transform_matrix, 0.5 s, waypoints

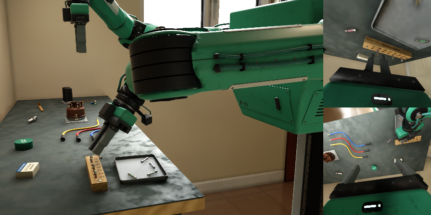R 564 -289 1108, 0 0 -100, 0 100 0, 110. L 552 -104 857, 63 16 -76, -25 97 0, 18. Camera 625 683 1117, -30 -93 -20, -95 30 -1
right matrix: -1.000 -0.001 -0.002 0.564 -0.001 1.000 0.001 -0.289 0.002 0.001 -1.000 1.108; gripper: 0.110
left matrix: -0.739 -0.248 0.627 0.552 -0.192 0.969 0.157 -0.104 -0.646 -0.004 -0.763 0.857; gripper: 0.018

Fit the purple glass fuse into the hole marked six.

right matrix: -1.000 -0.001 -0.001 0.564 -0.001 1.000 0.000 -0.289 0.001 0.000 -1.000 1.108
left matrix: -0.739 -0.248 0.626 0.515 -0.192 0.969 0.157 -0.113 -0.645 -0.004 -0.764 0.919; gripper: 0.060
